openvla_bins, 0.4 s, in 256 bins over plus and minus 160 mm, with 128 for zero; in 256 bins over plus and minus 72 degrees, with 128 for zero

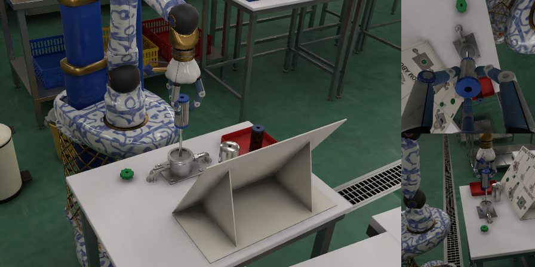R -51 -74 1284, -4 82 57, 36 -52 77, 32, tips 0 -25 145, 21 12 145, -20 11 145. Camera 887, 4 -83 -56

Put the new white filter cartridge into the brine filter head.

125 173 159 128 128 128 31 128 128 128 128 128 128 128 127 128
